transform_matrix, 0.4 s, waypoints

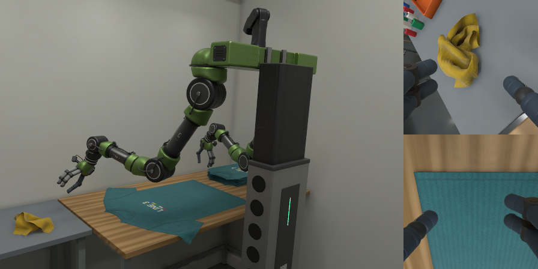R 625 -307 948, 6 0 -100, -99 -8 -6, 70, tips 0 -44 145, 12 43 147, -12 43 147. L 628 541 947, 4 76 -65, 50 -58 -64, 69, tips 0 44 146, 12 -43 147, -12 -43 147. Base. Camera -837 1094 1449, 72 -67 -16, -67 -74 5
right matrix: 0.079 -0.995 0.063 0.625 -0.997 -0.079 0.005 -0.307 0.000 -0.063 -0.998 0.948; gripper: 0.070; thumb: 0.000 -0.044 0.145; index: 0.012 0.043 0.147; middle: -0.012 0.043 0.147
left matrix: 0.862 0.505 0.040 0.628 0.304 -0.579 0.757 0.541 0.405 -0.640 -0.653 0.947; gripper: 0.069; thumb: 0.000 0.044 0.146; index: 0.012 -0.043 0.147; middle: -0.012 -0.043 0.147
base: 0.000 0.000 0.000

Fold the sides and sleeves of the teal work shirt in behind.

right matrix: 0.079 -0.996 0.032 0.637 -0.997 -0.079 -0.003 -0.307 0.005 -0.032 -0.999 0.920; thumb: 0.000 -0.044 0.146
left matrix: 0.585 0.810 -0.038 0.634 0.693 -0.475 0.543 0.456 0.422 -0.344 -0.839 0.914; gripper: 0.070; thumb: 0.000 0.045 0.146
